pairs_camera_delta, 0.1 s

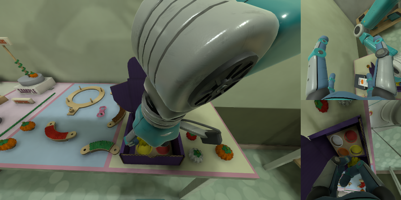R 1 88 250, -12 58 81, -91 27 -33, 33, tips 0 -7 123, -17 0 79, 0 39 123, -32 0 123. L 8 -242 32, 89 12 44, 28 61 -74, 126, tips 0 73 123, 73 0 123, 0 -73 123, -73 0 123. Base. Head 0 40. Camera 1096, 0 -76 -64

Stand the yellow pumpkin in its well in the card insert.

R: position x=+0 y=+1 z=+1 rotation rx=+0.0 ry=-0.1 rz=+0.0 grip=-15 thumb thumb_x=+0 thumb_y=+6 thumb_z=-3 index index_x=+0 index_y=+0 index_z=+0 middle middle_x=+0 middle_y=-11 middle_z=-2 ring ring_x=+0 ring_y=+0 ring_z=+0 | L: position x=+0 y=+0 z=+0 | base forward=+0 left=+0 turn_left=+0.0 | head pan=+0.0 tilt=-0.1
